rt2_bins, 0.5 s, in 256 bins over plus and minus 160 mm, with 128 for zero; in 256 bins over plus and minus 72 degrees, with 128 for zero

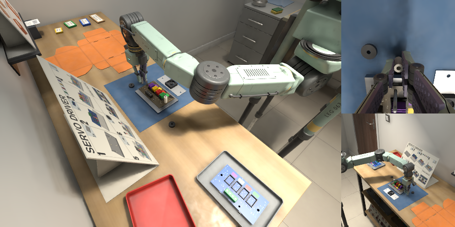R 599 -487 39, -1 0 -100, -100 -9 1, 11. Base. Camera 870 101 564, -38 -50 -78, -80 60 1

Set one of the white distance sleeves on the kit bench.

0 128 128 123 128 127 127 237 128 128 128
